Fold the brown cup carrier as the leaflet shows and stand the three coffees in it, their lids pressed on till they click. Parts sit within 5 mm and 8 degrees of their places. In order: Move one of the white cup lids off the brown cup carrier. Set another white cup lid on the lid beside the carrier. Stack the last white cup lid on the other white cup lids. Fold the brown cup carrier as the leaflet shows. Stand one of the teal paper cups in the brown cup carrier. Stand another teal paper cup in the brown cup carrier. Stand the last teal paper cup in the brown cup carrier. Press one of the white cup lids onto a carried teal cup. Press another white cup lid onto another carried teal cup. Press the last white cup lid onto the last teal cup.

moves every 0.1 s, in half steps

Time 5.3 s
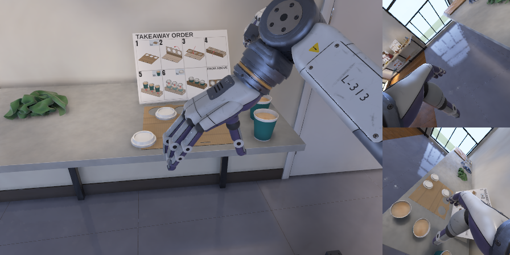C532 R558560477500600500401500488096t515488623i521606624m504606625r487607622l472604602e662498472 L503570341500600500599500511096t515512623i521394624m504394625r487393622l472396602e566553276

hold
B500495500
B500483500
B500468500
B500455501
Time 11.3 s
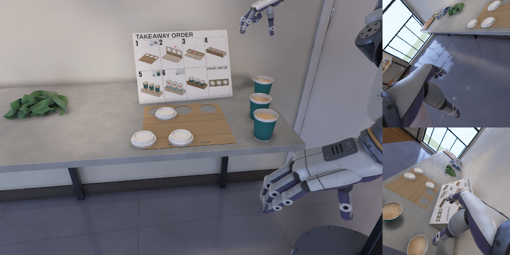C532 R559559519489599494401488490096t515488623i523606624m506606625r490540566l479539560e668502511 L542585326500600500595500470096t515512623i521394624m504394625r487393622l472396602e617559256

R446482473488482532500e491538535
R439478469485482538500e487544539
R433470470484484542500e481550542
R429464471484486545500e477558544
R426458474483488549500e470564546
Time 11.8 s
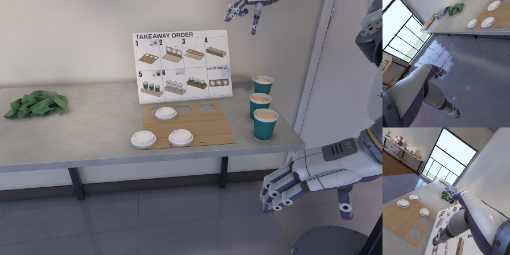C532 R541550510456587476415451480096t515488623i523606624m506606625r490540566l479539560e664514521 L542585326500600500595500470096t515512623i521394624m504394625r487393622l472396602e617559256

R422452479482494551500e463568545
R423452484483500549500e457572542
R421454489484506545500e448576540
R420458493482510541500e440580537
R420468493482514532500e432576531
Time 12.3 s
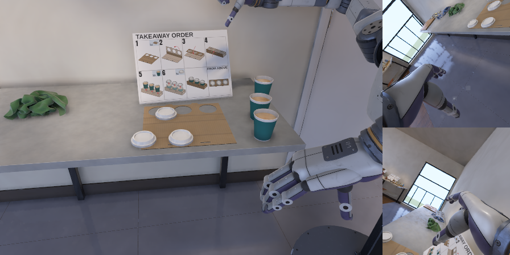C532 R519537507425557467441419492096t515488623i523606624m506606625r490540566l479539560e651532532 L542585326500600500595500470096t515512623i521394624m504394625r487393622l472396602e617559256

R420480490483516522500e425574524
R420492482484514512500
R420504469486512504500e410572511
R424516453490508496500e407570502
R428524433495498488500e402564495
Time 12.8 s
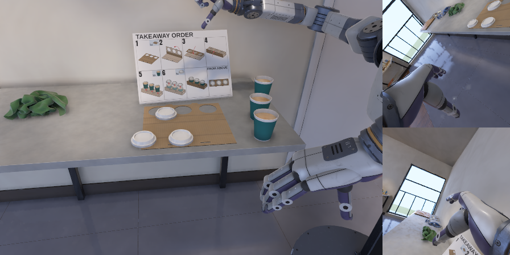C532 R498538498420550468445417508096t515488623i523606624m506606625r490540566l479539560e629551536 L542585326500600500595500470096t515512623i521394624m504394625r487393622l472396602e617559256

R436528413499490480500
R445538394503482476500
R452552382510478471500
R458570382515476465500e400532462
R464588393522478458500
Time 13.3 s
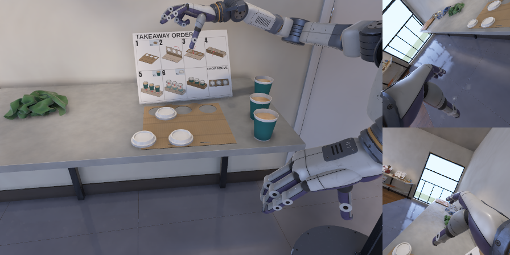C532 R486550472440569460427432494096t515488623i523606624m506606625r490540566l479539560e602562529 L542585326500600500595500470096t515512623i521394624m504394625r487393622l472396602e616559256

R471600407527484455500
R480594423527490457500
R489586434528492460500
R497574444529492464500
R504562450529490467500
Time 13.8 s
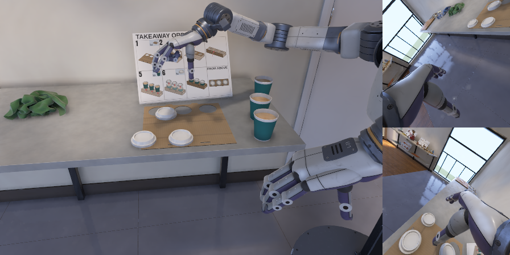C532 R484578450479595479409473470096t515488623i523606624m506606625r490540566l479539560e581564516 L542585326500600500595500470096t515512623i521394624m504394625r487393622l472396602e616559256

R509550457527492473500
R509540463526492477500
R510532471520494480500
R510522477516494485500
R506516484514496488500
